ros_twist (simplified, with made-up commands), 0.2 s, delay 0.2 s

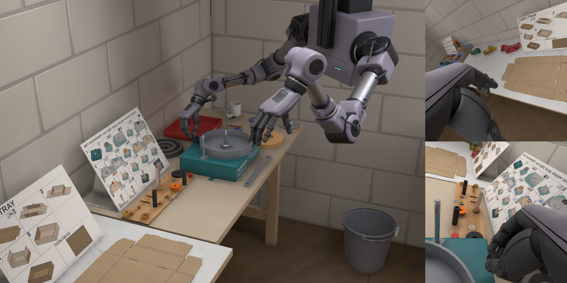R 463 -434 149, 3 28 -96, 98 17 8, 6, tips 14 34 124, 21 57 125, 5 54 125, -12 42 56, -27 39 52. L 593 425 527, 0 0 -100, -100 0 0, 96, tips 15 12 123, 26 -105 124, 5 -106 125, -16 -106 122, -40 -102 103. Base. Camera 1382 1669 1202, -39 -81 -43, -90 44 -1

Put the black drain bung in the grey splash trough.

right_twist: {linear: {x: -0.165, y: 0.164, z: 0.024}, angular: {x: 0.01, y: 0.01, z: 0.36}}
right_gripper: {position: 0.000}
right_thumb: {thumb_x: 0.000, thumb_y: 0.000, thumb_z: 0.000}
right_index: {index_x: 0.000, index_y: 0.000, index_z: 0.000}
right_middle: {middle_x: 0.000, middle_y: 0.000, middle_z: 0.000}
right_ring: {ring_x: 0.000, ring_y: 0.000, ring_z: 0.000}
right_little: {little_x: 0.000, little_y: 0.000, little_z: 0.000}
left_twist: {linear: {x: 0.000, y: 0.000, z: 0.000}, angular: {x: 0.00, y: 0.00, z: 0.00}}
left_gripper: {position: 0.096}
left_thumb: {thumb_x: 0.000, thumb_y: 0.000, thumb_z: 0.000}
left_index: {index_x: 0.000, index_y: 0.000, index_z: 0.000}
left_middle: {middle_x: 0.000, middle_y: 0.000, middle_z: 0.000}
left_ring: {ring_x: 0.000, ring_y: 0.000, ring_z: 0.000}
left_little: {little_x: 0.000, little_y: 0.000, little_z: 0.000}
cmd_vel: {linear: {x: 0.000, y: 0.000}, angular: {z: 0.00}}
